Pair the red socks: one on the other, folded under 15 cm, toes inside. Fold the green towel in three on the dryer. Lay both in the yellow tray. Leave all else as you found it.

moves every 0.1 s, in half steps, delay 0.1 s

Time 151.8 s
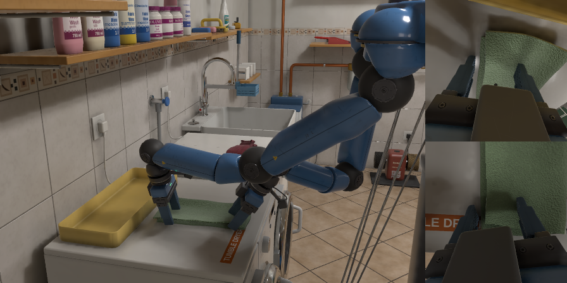C516 R514642549446583514506487599065e610620581 L469643559520597517520479596066e530585516

R498504501500500500460 L501502502500500500460
R499502503498500501460 L501502502500500500460
R500502504 L502502504500500500460
R500502504 L502500504500500500490
R502502504500500500490 L502500504500500500490
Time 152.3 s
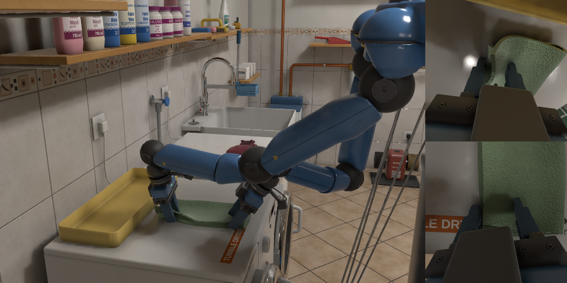C516 R514643550445583514506487599056e610620582 L469644560520597517520479596035e530585517

R502502504499500498490 L501502502500500500490
R501504502499500498490 L499502503500500500490
R501504502500500500490 L499502503500500500490
R502504499500500500490 L500502500500500500490
R502504499499500498490 L500500500500500500490
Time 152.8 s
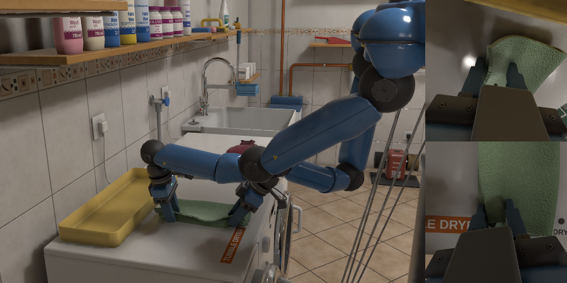C516 R514642551445582514506487599032e611620582 L469644561519597517520479596039e530585517

R502504499499500498490 L500500500500500500490
R500504500499500498490
R501504497499498498490
R501504497499498498490 L499502498500498500490
R499506498499500498490 L499502498500498500490
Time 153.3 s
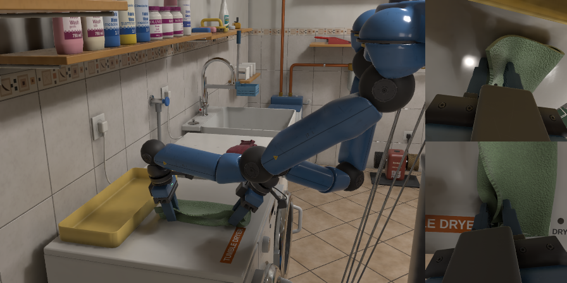C516 R514642551445583514506487599023e610620582 L469643561519597517520479596030e530585517

R500506500500500500491 L500500500500500500490
R502504499498500501491
R502506499499500498492 L498502501499500498490
R500506500499500498492 L498502501499500498490
R500506500499500498493 L499502498500500500490
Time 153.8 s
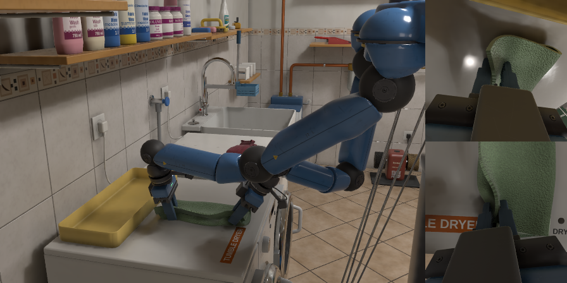C516 R514642551445582514506487599014e611620582 L469643561520596517520479596020e530585517

R500506500499500498493
R500506500499500498493 L499504498500500500494
L500504500498500501494
L500504500498500501494
L500504500500500500495
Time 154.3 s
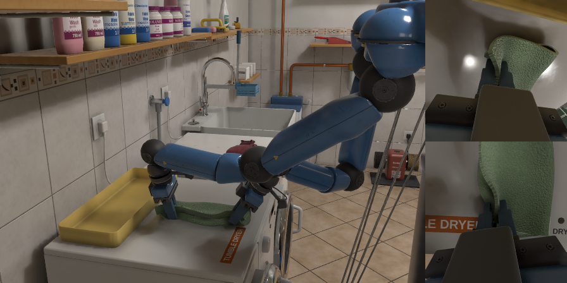C516 R514642551445583514506487599013e610620582 L469643561519597517520479596008e530585517

L499504498
hold
hold
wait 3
R499488498 L499484498
R501470497 L499464498
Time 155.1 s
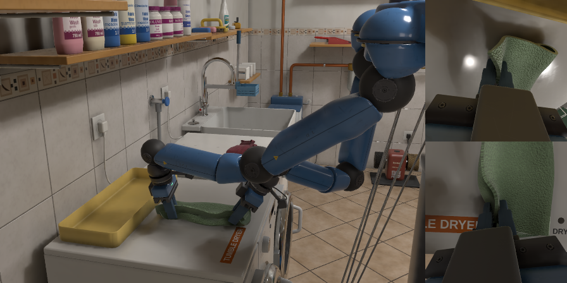C516 R514642551445583514506487599013e610620582 L469643561519597517520479596008e530585517

R502458499 L498456501
R500460500 L501458502
R500474500 L501472502
hold
hold
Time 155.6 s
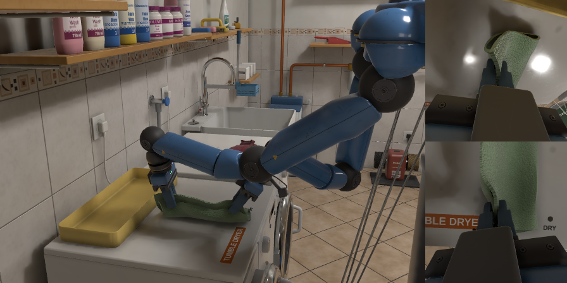C516 R514633551446583514506487599011e607619580 L469633560519597517520479596008e530585517

L500500500
hold
hold
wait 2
R501486502500498500500 L499486498500498500500
R498470505502494499500 L498470496502494499500
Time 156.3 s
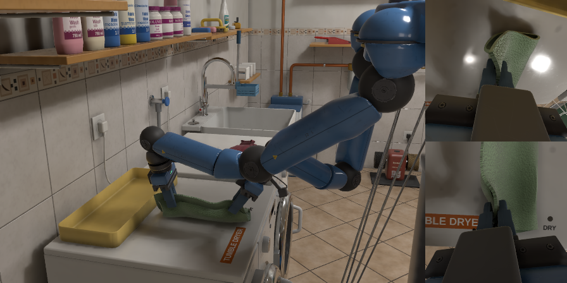C516 R514633551446583514506487599011e607619580 L469633561519597517520479596008e530585517

R493454514504486498500 L491452489504482500500
R487442524506478499500 L484442479506470499500
R482442528508474499500 L482442475510468502500
R479448527508474499500 L481450478511468506500
R471456528509474500500 L473456479510466502500
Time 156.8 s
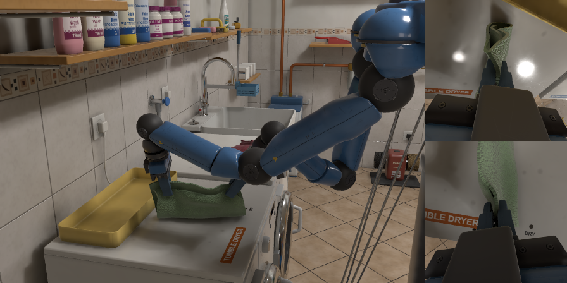C516 R512621555445583509490483598012e602618579 L466621557514596525502475597008e529586513

R462460532512474501500 L467460480509466496500
R452468535514474502500 L460468481509464496500
R445476534514476502500 L457476482509464500500
R440478532512476503500 L457476482512466503500
R438478532512476503500 L455478483513466505500
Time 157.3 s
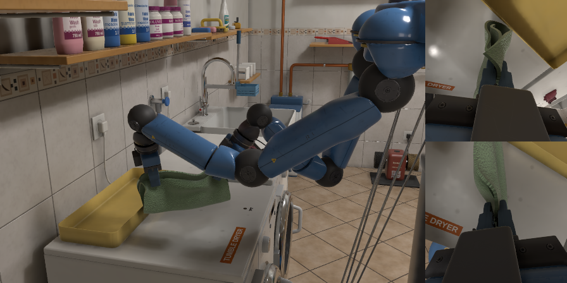C516 R502612563443582505469473591012e592615580 L458612551505593535473467591008e526584508

R433482532511476506500 L454482486511466506500
R427486533512476508500 L452486486509464505500
R420490532510476508500 L450492487510464507500
R417492531510476508500 L447494489510464508500
R415494530510476508500 L448496491510466508500
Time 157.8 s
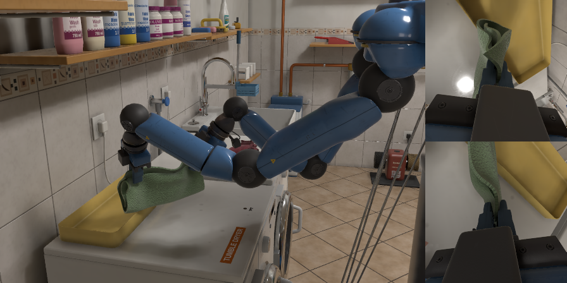C516 R480607573438578499449460576012e579609583 L443606547486589544445456571008e524583504

R413496531509474509500 L448496491510466507500
R410500530507474510500 L446500492508466507500
R405504528507474510500 L445502494508466507500
R404506526507474510500 L448506497506466508500
R405508523504474509500 L448508497504466509500
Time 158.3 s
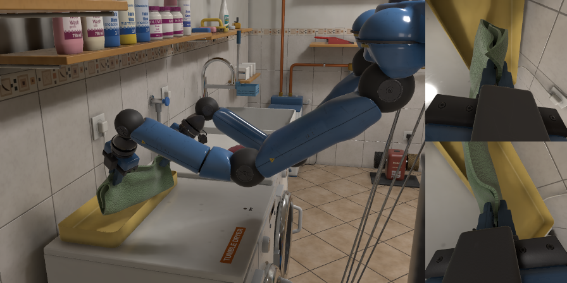C516 R457606581433574491437451560012e565599589 L429606545468584544431448549008e522581503

R409514521502476510500 L449514499506468508500
R412520520502478510500 L452518500506470508500
R429528517503482507500 L461526500502476505500
R444534512502486505500 L470532501502482504500
R456540509501488508500 L478538499502484504500
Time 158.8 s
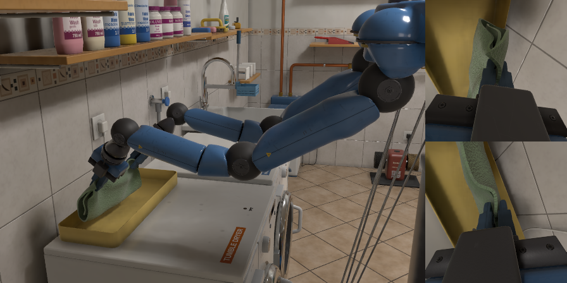C516 R430611588431569477429443541012e550582596 L414612544449579534423441523008e521578505

R467544504500492515500 L485542500502486504500
R485548500500496515500 L496548500502492504500
R505550498501498506500 L509548496501496502500
R521548493500500496500 L523544492
R531542490500500489500 L531538490
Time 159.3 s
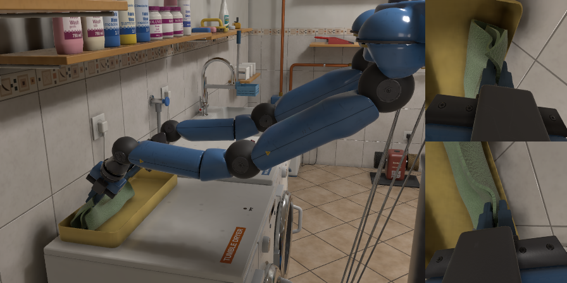C516 R423622589427562472432436536012e545574598 L411623544445578530423439515008e521578506

R533534491501498488500 L533534491
R535530491 L533530491
R535528491 L533526491
R533526491 L532524492
R525520493 L527520492
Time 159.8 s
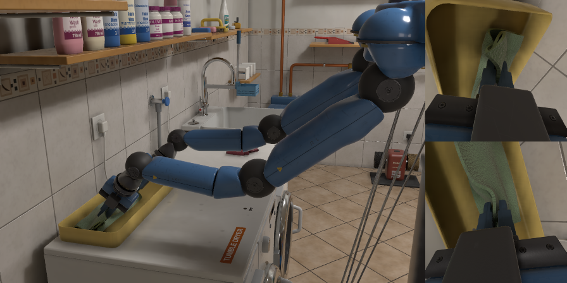C516 R432634587431567472428441535012e551585597 L420634542444577530423438515008e530591504

R517514494 L519514494
R512510497499500498520 L509508496500500500525
R508506499 L505504498
R506504499 L505502498
R504500498
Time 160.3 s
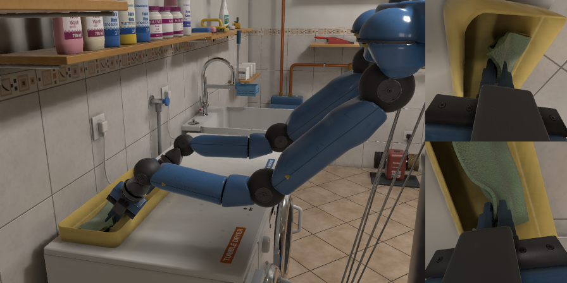C516 R437637585432567472427441535012e556590596 L425637541444577530423438515008e535596503

R504498498 L502498499
hold
L503500501
hold
hold
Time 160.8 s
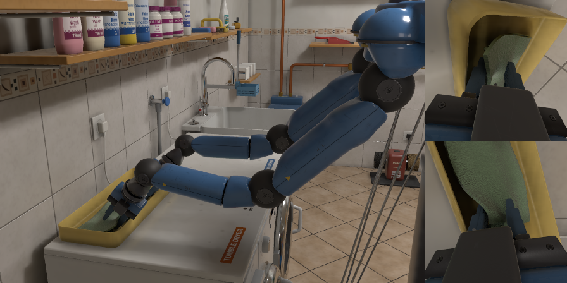C516 R437637585432567472427441535032e557591596 L425637540444577530423438515033e535596502

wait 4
L500498500
hold
hold
R507492506 L505492498
R516484510 L512482492
R527474516 L519470485
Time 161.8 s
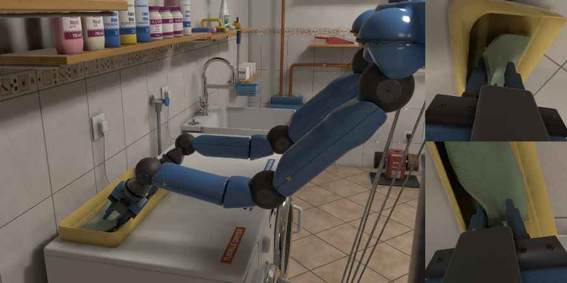C516 R438636586432567472427441536032e558592596 L426636540444578530423439515033e536596502

R535464524 L526456480500500500503
R543456533499502498500 L532448474
R547454540498504496503 L535444466500500500516
R549460550493512490500 L539448460
R550466563490518483506 L541450455500500500522
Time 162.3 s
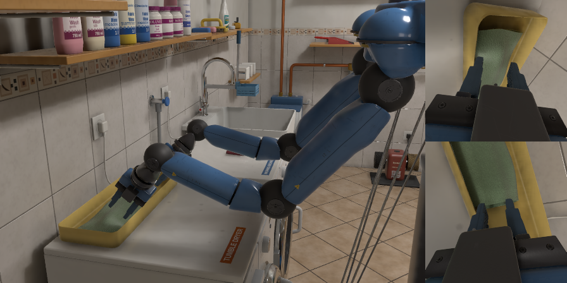C516 R449625595432569473427443538032e566600599 L434623533444577530423438515048e541602499

R549472570488522479500 L542452452
R547476571490526478503 L540458453499500498508
R548484573489528476500 L532466464
R548490573489528476503 L520478476
R548496573490528478500 L509490487
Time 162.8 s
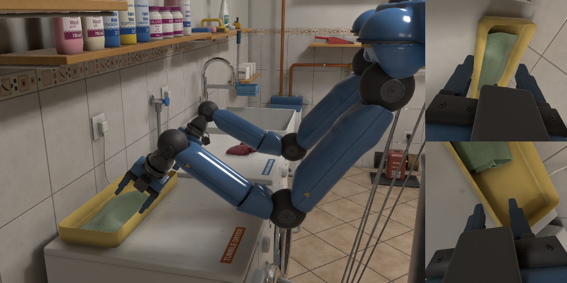C516 R462619612441578479429461558041e569601605 L444612522444578530423439515071e546606494

R547500571491528480503 L503498497
R547502571494528481500
R550502572494530481503
R550502572494530481500
R548500573494530483503
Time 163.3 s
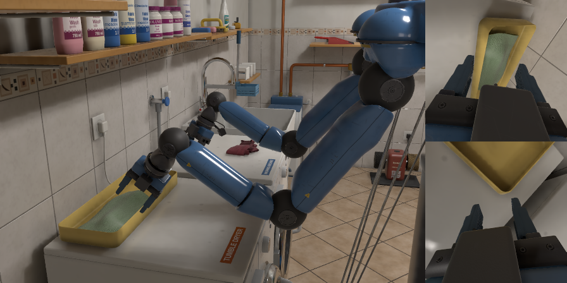C516 R477619634453587488444481581050e571601612 L445611521445578530422439515071e546606494

R547500571496532482500
R549502570496532482503
R549502570497532484500
R550502572500532485503
R550502572500532485500
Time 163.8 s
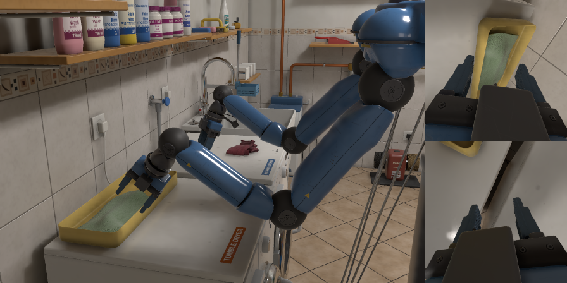C516 R490620654465594497469491595059e573600619 L445611521445578530422439515071e546606494

R549502570500532485503
R547500571501534487500
R548500573503534488503
R549502570503534488500
R549502570503534488503
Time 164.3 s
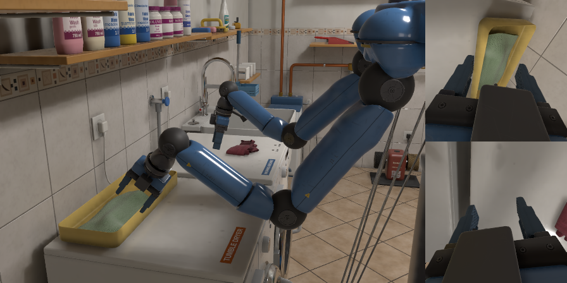C516 R504620674479597507500493600065e574597627 L445611521445578530422439515071e546606493

R550500572504534489500
R550502572506534489503
R549502570507532490500
R547500571507532492503
R550500572509534491500
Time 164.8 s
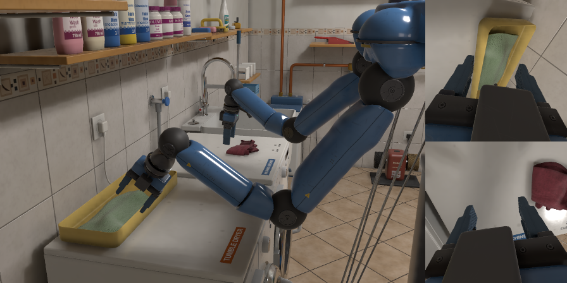C516 R518621694492598516531487594074e576594634 L445611521445578530422439515071e546606493

R549500570509534491503
R548502568510534493500
R546502567510532493500
R535500552509524496500
R524500533507516497500
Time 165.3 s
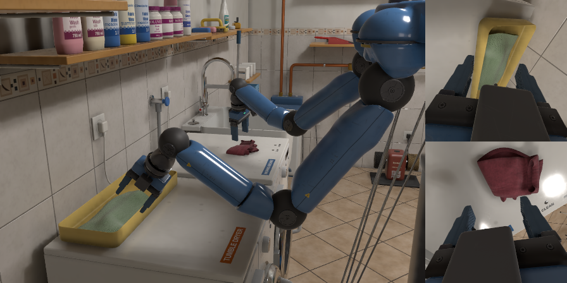C516 R530621712505597524556477580077e578590642 L445611521445578530422439515071e546606493

R513500514
hold
R500498500
hold
R498502501
R493512503
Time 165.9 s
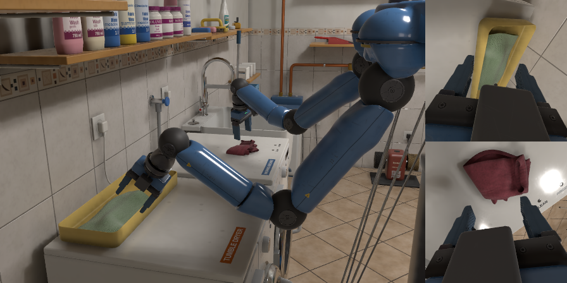C516 R533621716508596527561474575077e579589643 L445611520445578530422439515071e546606493

R486526508
R479544512
R476556515
R485556516
R496550515
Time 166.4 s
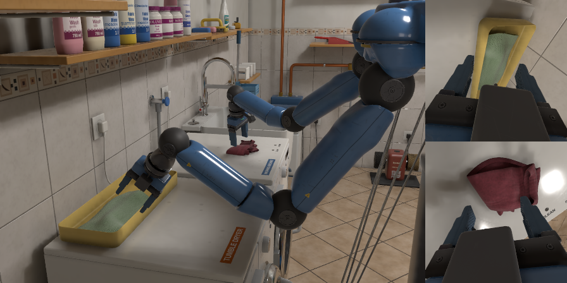C516 R529631719508596526561474575077e576586644 L445611520445578530422439515071e546606494

R503544512
R506534508
R504522505
R503512503501500502460
R502504504500500500460
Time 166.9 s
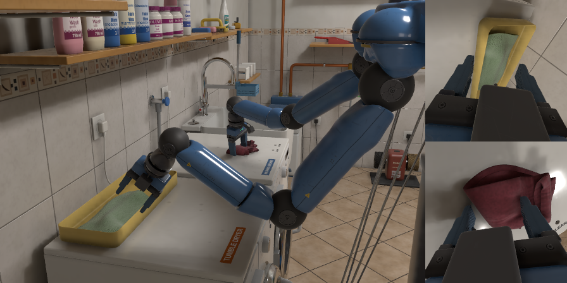C516 R529642722508596526561474575077e576584646 L445611521445578530422439515071e546606494

R502502504500500500460
R503500503
R503500503500500500490
R501500502500500500490
R503502501500500500490
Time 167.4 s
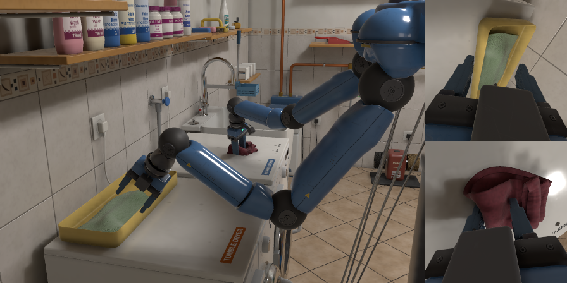C516 R530643723508596527561474575037e577584646 L445611521445578530422439515071e546606494

R503502503500500500490
R502500504500500500490
R501500502500500500490
R503500501500500500490
R502500499500500500490
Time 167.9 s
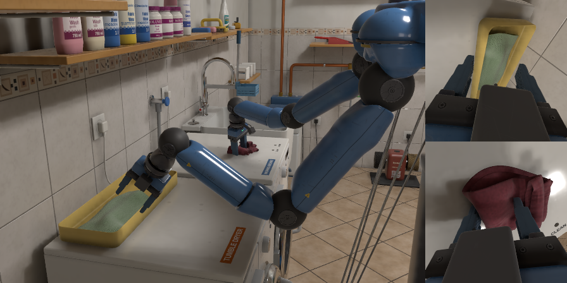C516 R530643724508596527561474575056e577584647 L445611521445578530422439515071e546606493

hold
R500500500500500500490
R500500500500500500490
R500500500500500500490
R500500500500500500490
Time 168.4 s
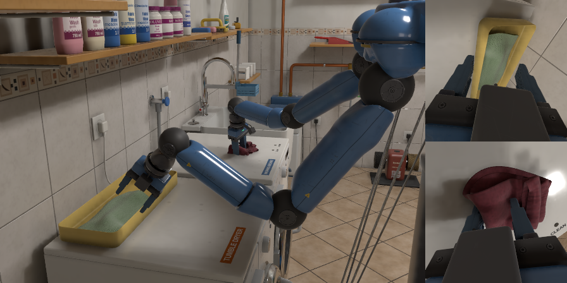C516 R530643724508596527561474575039e577584647 L445611521445578530422439515071e546606494

R500500500500500500490
R500500500500500500490
R500500500500500500490
hold
R500500500500500500490
R500500500500500500490
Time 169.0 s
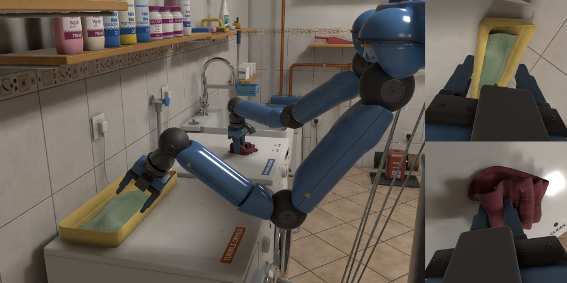C516 R530643724508596527561474575027e577584647 L445611520445578530422439515071e546606494

R499502498498500501491
R499502498498500501491
R500504500500500500493
R500504500500500500493
R502504499500500500494
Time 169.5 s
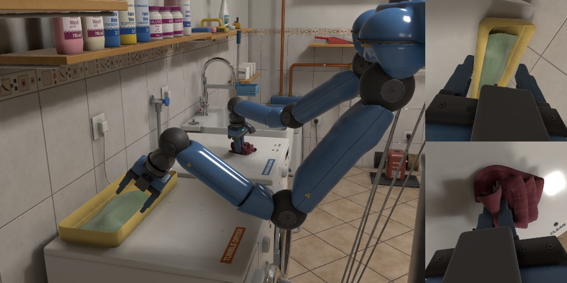C516 R530643724508596527561474575013e577584647 L445611520445578530422439515071e546606494

R502504499500500500494
R500504500500500500494
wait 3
R500502500
R498492496
R494480492
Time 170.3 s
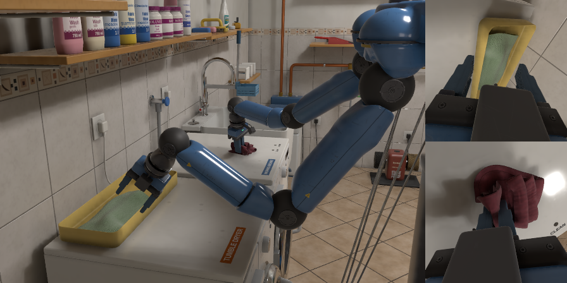C516 R530643723508596527561474575012e577584647 L445611520445578530422439515071e546606494

R487458486
R483436481
R480426474500498500500
R474424466500496500500
R459430453498486501500
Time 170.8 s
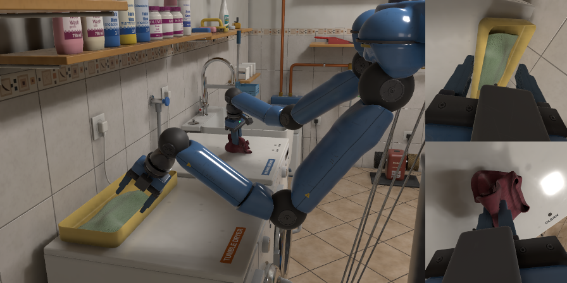C516 R526630719507596527561474575012e575585645 L445611521445578530422439515071e546606494

R448442442496476502500
R443466438496468502500
R443484436499464503500
R445494437499462503500
R446496439499462503500
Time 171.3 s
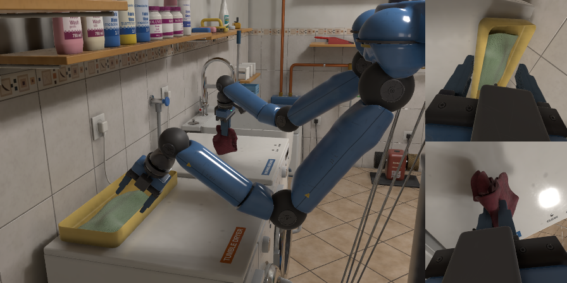C516 R512617703499597526542477588012e570585638 L445611521445578530422439515071e546606494

R446498439499464503500
R446498439500464504500
R446498439502462504500
R447498441504462505500
R446498439504462505500
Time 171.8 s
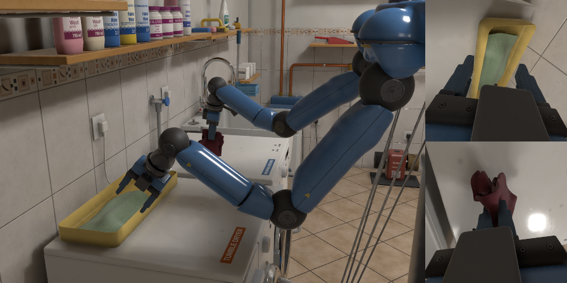C516 R497616686488596524509477597012e566588630 L445611521445578530422439515071e546606494

R446498439504462505500
R446498439504462505500
R446498439506464504500
R446498439507464506500
R447496441509464505500
